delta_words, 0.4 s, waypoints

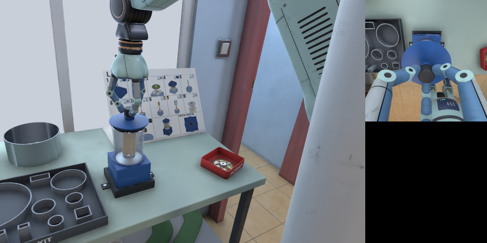R -119 257 623, 0 100 -1, 100 0 1, 23, tips 0 -19 147, 18 10 146, -16 10 146. Camera 503, 4 41 91, 99 -10 0

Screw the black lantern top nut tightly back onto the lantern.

R right 1 up 1 near 1 cw 6 open 10t500494501i505503500m495503500
